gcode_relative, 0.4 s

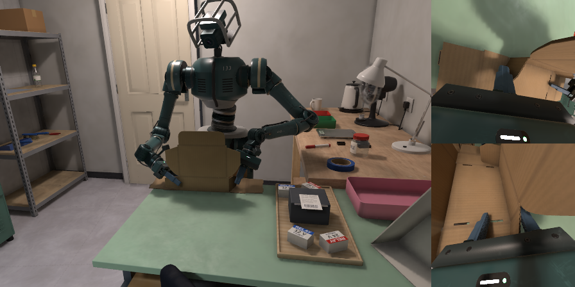R 484 -85 869, 19 83 -52, 93 1 36, 61. L 459 153 874, 48 -33 -81, 3 -92 40, 0. Base. Camera 1531 297 1393, -93 -20 -31, -20 98 -3

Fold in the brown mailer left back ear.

T1 G91 G1 X0.0 Y0.0 Z0.0 A0.0 B0.0 C0.0 S61.4
T2 G91 G1 X7.7 Y-57.1 Z1.4 A6.4 B0.4 C-0.1 S0.0
